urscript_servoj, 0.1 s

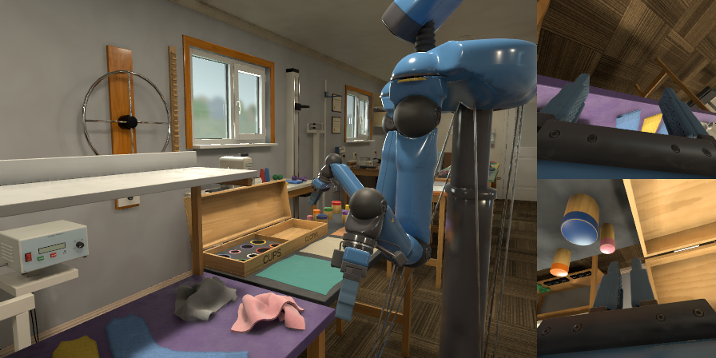R joints 34 2 133 3 -106 -4, 425 -430 137, 44 -22 -87, 46 89 0, 16. L joints 62 -6 134 0 -103 -62, 252 539 94, 20 37 -91, -4 93 37, 94. Torso joints 631. Base. Camera 236 1239 441, 23 -97 -12, -97 -23 -1
servoj([0.5873, 0.0282, 2.3291, 0.0585, -1.8473, -0.0737]) # right
rq_move(212) # right
servoj([1.0840, -0.1043, 2.3377, 0.0013, -1.7981, -1.0853]) # left
rq_move(0) # left
set_torso([0.631])
set_base([0.000, 0.000, 0.0000])

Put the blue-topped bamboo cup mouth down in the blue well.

servoj([0.6301, 0.0248, 2.3153, 0.0393, -1.8537, -0.0480]) # right
rq_move(103) # right
